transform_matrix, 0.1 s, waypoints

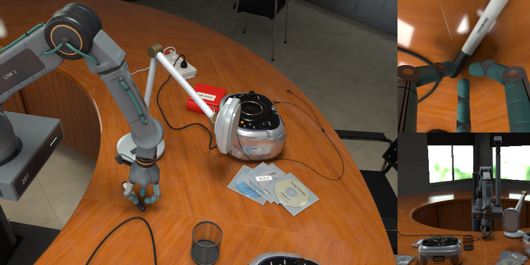R 514 11 813, -8 -9 -99, 70 70 -12, 20, tips 0 -21 143, 14 8 142, -15 8 142. Camera 750 -671 1663, -8 77 -63, 99 16 6
matrix: -0.706 0.703 -0.084 0.514 0.708 0.701 -0.088 0.011 -0.003 -0.122 -0.993 0.813; gripper: 0.020; thumb: 0.000 -0.021 0.143; index: 0.014 0.008 0.142; middle: -0.015 0.008 0.142

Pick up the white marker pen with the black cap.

matrix: -0.715 0.694 -0.082 0.507 0.699 0.710 -0.083 0.004 0.001 -0.117 -0.993 0.792; gripper: 0.044; thumb: 0.000 -0.030 0.147; index: 0.026 0.015 0.147; middle: -0.026 0.015 0.147
